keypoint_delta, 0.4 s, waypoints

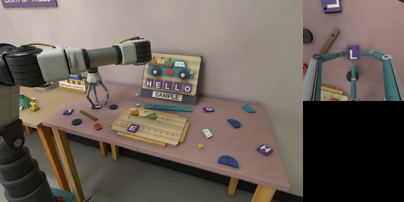R -332 519 958, 0 100 0, 52 0 85, 59, tips 0 -36 199, 31 18 200, -31 18 199. Base. Camera 546, -1 47 88, 100 1 0

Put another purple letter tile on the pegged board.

R499516501499500496504500503t500500500i501501500m500500500 B500500500
